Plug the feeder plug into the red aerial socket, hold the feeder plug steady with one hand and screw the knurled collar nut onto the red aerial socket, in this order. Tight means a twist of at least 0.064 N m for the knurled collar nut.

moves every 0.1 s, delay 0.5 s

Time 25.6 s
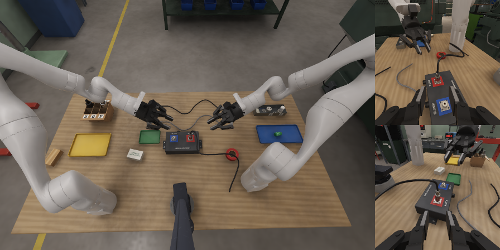C558 R527672357416547473469500595030e639574355 L478665355586547480477500403040e361570346

hold
hold
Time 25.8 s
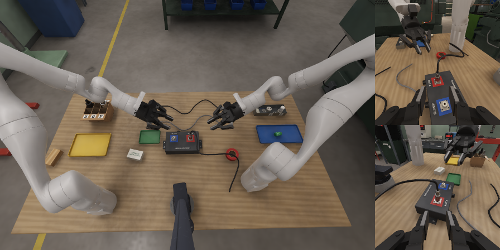C558 R527672357416547473469500595030e639574355 L478665355586547480477500403040e361570346

hold
hold
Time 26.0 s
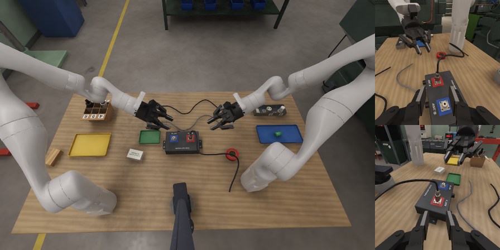C558 R527672357416547473469500595030e639574355 L478665355586547480477500403040e361570346

hold
hold
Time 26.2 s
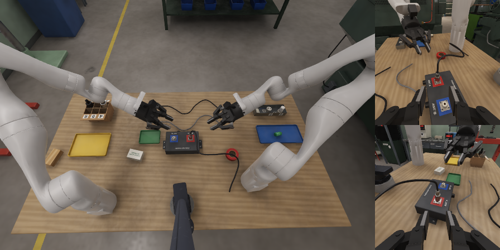C558 R527672357416547473469500595030e639574355 L478665355586547480477500403040e361570346

done
